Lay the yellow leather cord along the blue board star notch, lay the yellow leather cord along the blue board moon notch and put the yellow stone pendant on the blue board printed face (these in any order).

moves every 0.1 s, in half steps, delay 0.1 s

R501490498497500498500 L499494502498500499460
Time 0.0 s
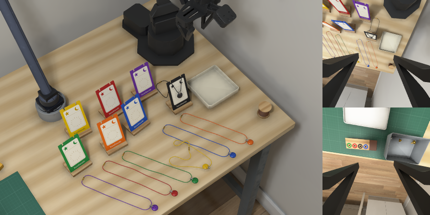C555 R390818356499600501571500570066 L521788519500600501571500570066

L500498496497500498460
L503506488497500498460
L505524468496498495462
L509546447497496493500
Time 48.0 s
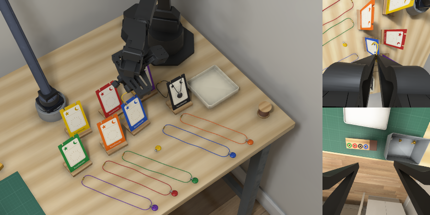C555 R390818356499600500571500570066 L472818491495598519446482582003

L495508474508500507500
L495512469509498508500
L495514469511498509500
L495510474
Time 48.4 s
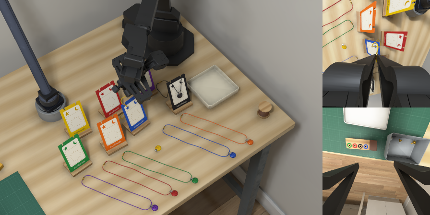C555 R390818356499600500571500570066 L472821488492597523447476581003

L496506479505500508500
hold
hold
L501492494499500502500
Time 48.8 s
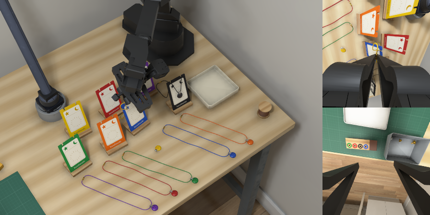C555 R390818356499600500571500570066 L471823485489596527447472580003

hold
L500490496
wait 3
L501492494499500502500
L502496489501500503500
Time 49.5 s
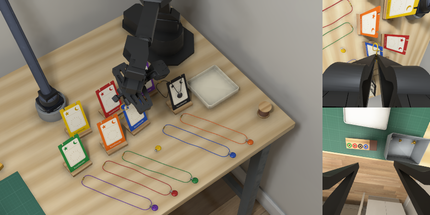C555 R390818356499600500571500570066 L471823485489596527448471580003

L504502481504500505500
L507506476508498507500
L508510472509498508500
L509512470508498510500
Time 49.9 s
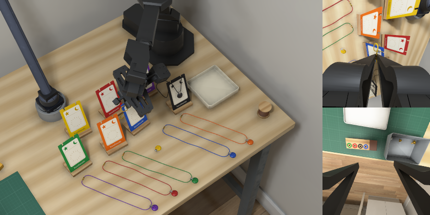C555 R390818356499600500571500570066 L472825482487594531448467579003

L509514470508500510500
L508512472508500510500
L505508475508500507500
L504502481506498506500
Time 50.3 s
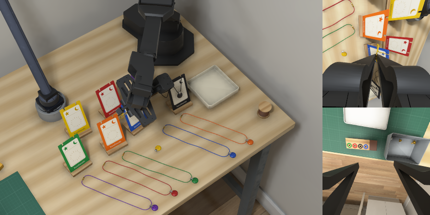C555 R390818356499600500571500570066 L473828479483592536449461577003

L501498487
hold
hold
hold
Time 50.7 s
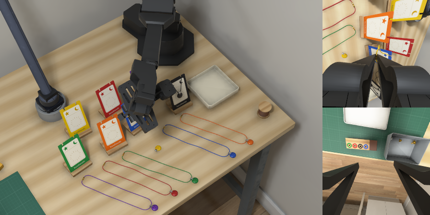C555 R390818356499600500571500570066 L473830477482590539450458575003

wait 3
L507500500501498503500
L511512504504494505500
L524526510509490508500
L533540515513486513500
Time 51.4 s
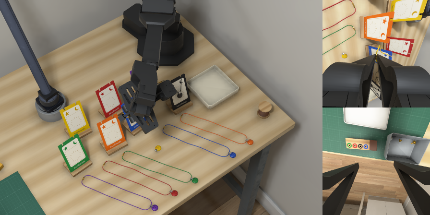C555 R390818356499600500571500570066 L474831478480590540449456574003

L537550520516484516500
L536558526517484517500
L528562531519484519500
L520564533519484519500
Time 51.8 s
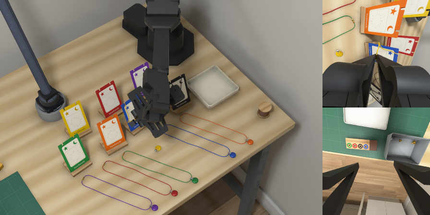C555 R390818356499600500571500570066 L479840482469583546447445565003

L508562533517488515500
L501560533513490513500
L491554530
L487548525
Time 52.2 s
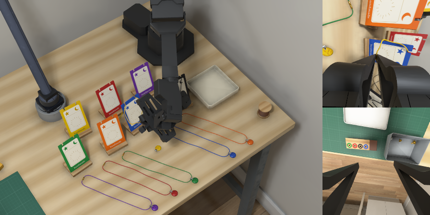C555 R390818356499600500571500570066 L480849486462577551448436557003

L489536519
L489526514
hold
hold
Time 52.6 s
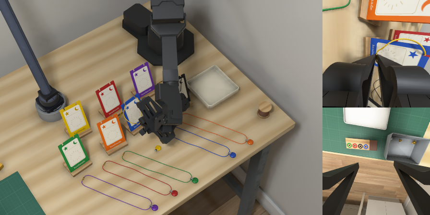C555 R390818356499600500571500570066 L479855489460576552448435556003

hold
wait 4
L495500501499502502500
L495504504501504503500
L493508508
